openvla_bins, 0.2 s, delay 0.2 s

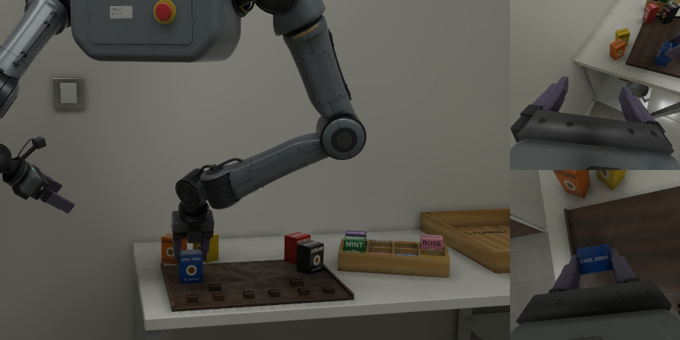R -157 204 1741, -10 79 61, 98 -3 20, 55. L -487 68 1799, 59 46 66, 50 43 -75, 94. Base. Camera 568, 1 -99 -17

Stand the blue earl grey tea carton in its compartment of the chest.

147 99 132 128 136 130 144 128 128 128 128 128 128 255 128 128 128
